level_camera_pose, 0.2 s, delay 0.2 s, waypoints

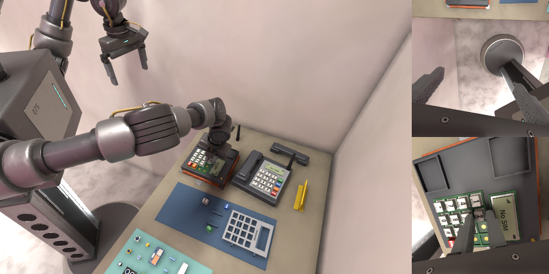R 9 695 564, -15 97 17, 88 21 -43, 19. L -249 360 649, 0 100 0, -62 0 -79, 110. Base. Camera 754, -1 71 70, 100 1 0
R502674391485597517588521457019 L438590412500600500438500421110 B500500500

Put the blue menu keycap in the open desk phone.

R505671383485597517587521456019 L438590412500600500439500421110
